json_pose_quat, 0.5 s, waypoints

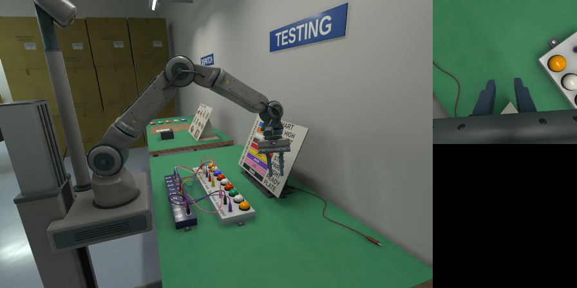R 619 -172 167, -9 -33 -94, -84 53 -11, 27. Base. Camera 195 -852 514, 28 92 -28, 95 -30 -6
{"arm": {"position": [0.619, -0.172, 0.167], "rotation": [0.121, 0.468, -0.866, 0.128], "gripper": 0.027}, "base": [0.000, 0.000, 0.000]}

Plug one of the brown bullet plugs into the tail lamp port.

{"arm": {"position": [0.712, -0.289, 0.160], "rotation": [0.159, 0.650, -0.687, 0.282]}}
